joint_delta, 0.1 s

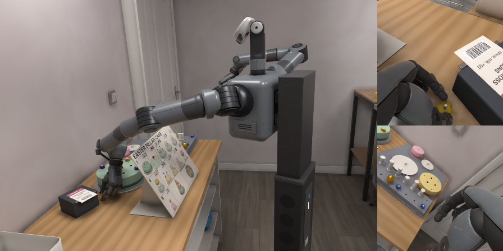R joints 75 127 -77 119 124 -49 -22, 458 -458 322, -1 0 -100, 90 43 -1, 22, tips 17 20 124, 26 73 125, 6 43 75, -13 40 67. L joints 69 51 -97 48 -101 79 14, 606 440 29, 44 40 -80, 89 -31 34, 10, tips 17 -28 124, 25 -64 125, 6 -44 75, -13 -40 66. Torso joints 731. Base. Camera -424 1127 671, 58 -76 -29, -81 -58 -8

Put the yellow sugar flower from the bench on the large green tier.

R500500500500500500500501t500500500i500500500m500500500r500500500 L500500500501500500500492t500495500i500506500m500500500r500500500 B500500500
